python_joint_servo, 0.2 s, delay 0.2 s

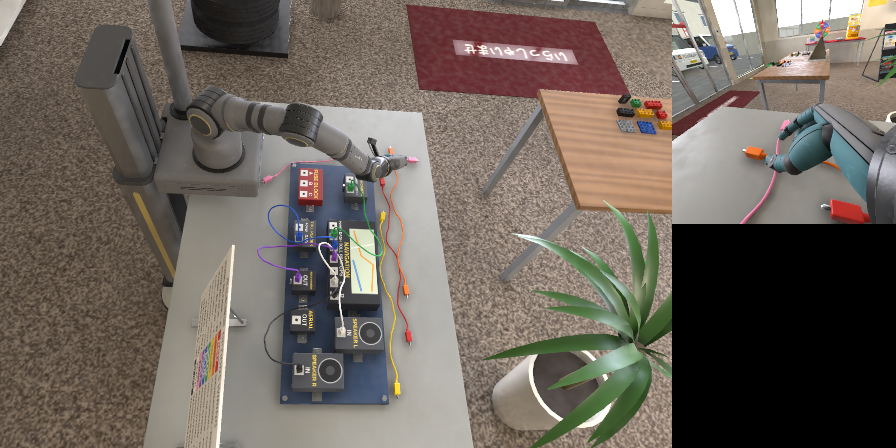R joints 27 65 28 89 -87 -27 93, 601 109 44, 3 78 -63, 100 -4 0, 16, tips 13 20 104, 13 59 106, 5 37 62. Torso joints 581. Base. Camera 275 -852 1184, 10 51 -85, 99 -1 11
arm.servo_j([0.477, 1.138, 0.487, 1.550, -1.521, -0.470, 1.618])
arm.gripper.move(0.016)
arm.move_thumb(0.013, 0.020, 0.104)
arm.move_index(0.013, 0.059, 0.106)
arm.move_middle(0.005, 0.037, 0.062)
torso.move(0.581)
base.move(0.000, 0.000, 0.000)

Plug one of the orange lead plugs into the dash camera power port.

arm.servo_j([0.393, 1.276, 0.506, 1.443, -1.468, -0.456, 1.544])
arm.move_index(0.012, 0.059, 0.105)
arm.move_middle(0.005, 0.037, 0.063)
